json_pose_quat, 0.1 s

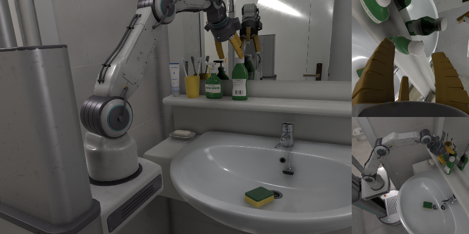R 670 -146 1248, 61 -15 -78, 75 -18 63, 78. Camera -438 -497 1308, 83 49 -27, 49 -87 -6
{"arm": {"position": [0.670, -0.146, 1.248], "rotation": [0.264, 0.739, 0.585, 0.207], "gripper": 0.078}}

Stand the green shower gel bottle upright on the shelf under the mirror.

{"arm": {"position": [0.626, -0.136, 1.253], "rotation": [0.242, 0.746, 0.590, 0.190], "gripper": 0.097}}
